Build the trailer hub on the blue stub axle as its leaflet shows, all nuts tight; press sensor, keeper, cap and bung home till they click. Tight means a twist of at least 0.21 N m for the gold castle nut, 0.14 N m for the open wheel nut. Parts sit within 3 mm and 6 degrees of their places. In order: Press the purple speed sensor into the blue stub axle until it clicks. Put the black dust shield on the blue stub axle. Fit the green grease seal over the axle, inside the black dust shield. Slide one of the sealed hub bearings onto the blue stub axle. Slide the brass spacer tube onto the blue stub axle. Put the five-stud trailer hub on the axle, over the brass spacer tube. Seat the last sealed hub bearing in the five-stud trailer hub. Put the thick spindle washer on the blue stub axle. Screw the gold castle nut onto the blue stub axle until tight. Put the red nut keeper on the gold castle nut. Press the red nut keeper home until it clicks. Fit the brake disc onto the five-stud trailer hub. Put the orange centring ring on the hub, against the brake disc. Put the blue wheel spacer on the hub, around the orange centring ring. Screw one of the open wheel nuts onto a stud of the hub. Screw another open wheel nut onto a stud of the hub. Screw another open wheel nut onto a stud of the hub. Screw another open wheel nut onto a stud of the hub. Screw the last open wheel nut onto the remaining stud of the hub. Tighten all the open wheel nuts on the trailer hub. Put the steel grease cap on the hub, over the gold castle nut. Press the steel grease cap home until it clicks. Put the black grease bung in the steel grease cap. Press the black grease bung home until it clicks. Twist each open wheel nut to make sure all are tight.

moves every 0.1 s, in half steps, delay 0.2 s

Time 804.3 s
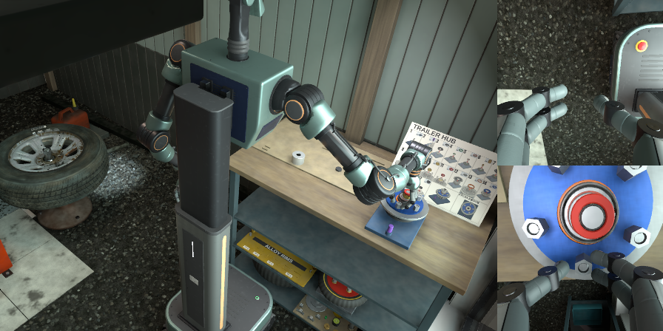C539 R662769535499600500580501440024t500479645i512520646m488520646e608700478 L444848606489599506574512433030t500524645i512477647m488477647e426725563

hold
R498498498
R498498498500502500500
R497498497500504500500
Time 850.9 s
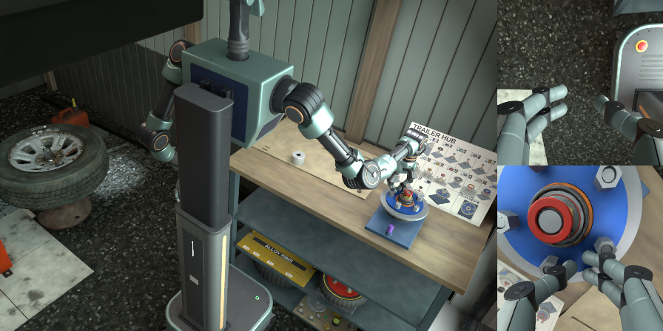C539 R667768557500600500401500488004t500488645i512510646m488510647e606713505 L444848606489599506574512433030t500524645i512477647m488477647e426725563

R493510495500512500500
Ri500512504
hold
Ri500502502
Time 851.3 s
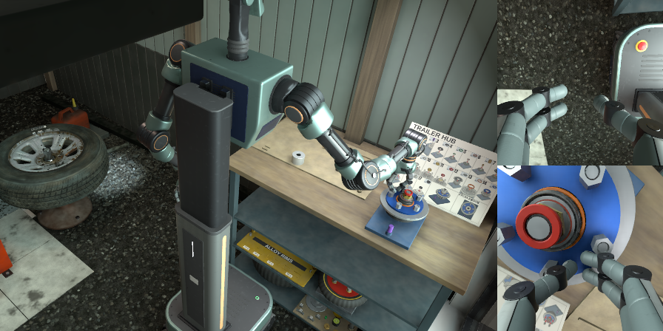C539 R666769557500600500400500498004t500488645i512510646m488510647e606713505 L444849606489599506574512433030t500524645i512477647m488477647e426726563

Ri500496500
Rt500498501i500495498m500503500
R501498494t500495501i500497498m500505500
R501490494t500496500i500499498m500505500
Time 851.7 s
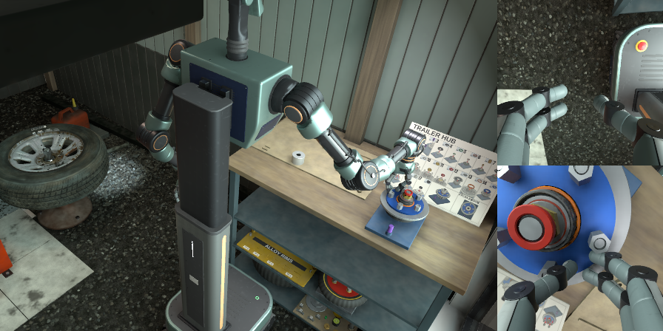C539 R665769557500600500400500499008t500488645i512518649m488510647e606713504 L444849606490599506574512433030t500524645i512477647m488477647e426725563

R502480498
R500476498t500497500
R498474498
R498476498
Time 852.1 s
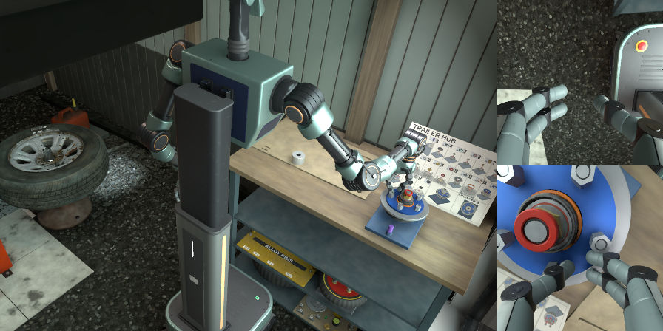C539 R666768556500600500400500499013t500485645i512515647m488514647e606713503 L444848606489599506574512433030t500524645i512477647m488477647e426726563

R498484498t500501500
R498492500t500501500
hold
hold
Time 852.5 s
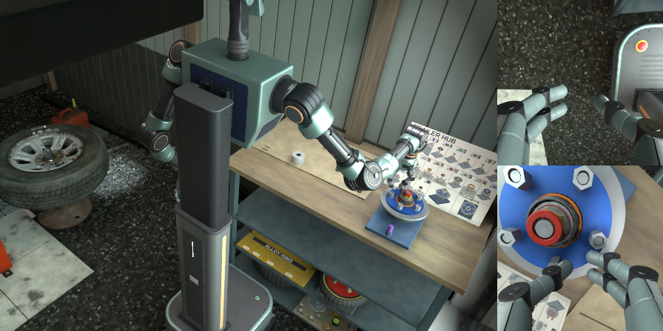C539 R666764556500600500400500499015t500483645i512515646m488515647e607711502 L444848606489599506574512433030t500524645i512477647m488477647e426725563

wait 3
R496496501
hold
hold
R515500523502506500500t500498500i500502500m500502500
R530504545502510500500t500496500i500504500m500504500
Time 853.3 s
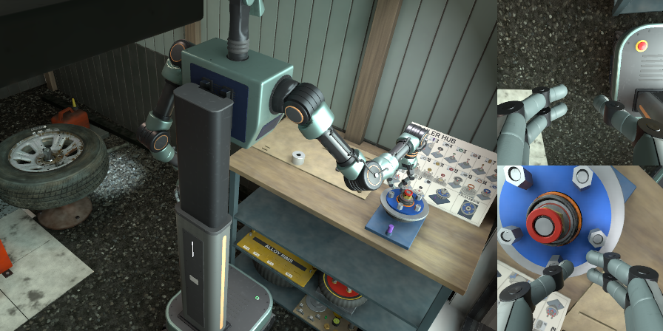C539 R665763556500600500400500499014t500484645i512515646m488515647e607712503 L444848606489599506574512433030t500524645i512477647m488477647e426725563

R527520541500508500500
R513536524
R503528505
hold
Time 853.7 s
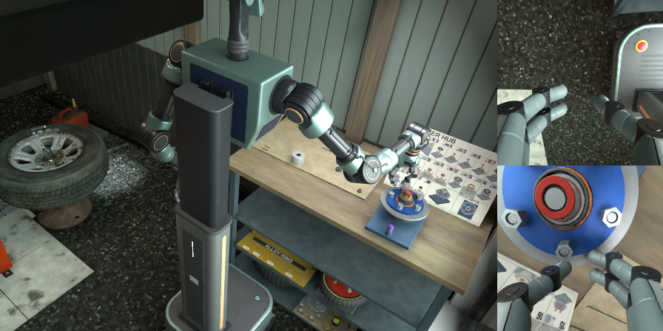C539 R670765563500600501400500503020t500481645i512518646m488518647e608711513 L444848606489599506574512433030t500524645i512477647m488477647e426725563

hold
hold
R502498498
R505498495
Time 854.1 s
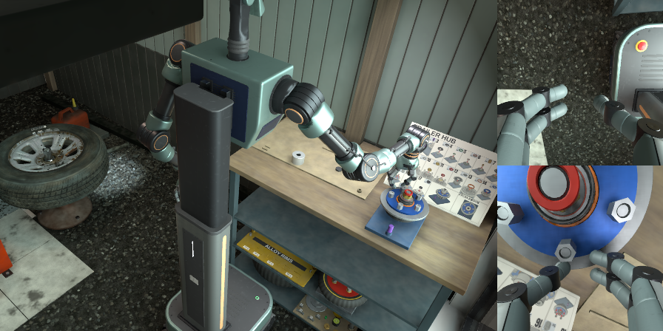C539 R671769564500600500400500504022t500480645i512519647m488519647e608712515 L444848606489599506574512433030t500524645i512477647m488477647e426725563

R504498491
R500496490
R496496491
hold
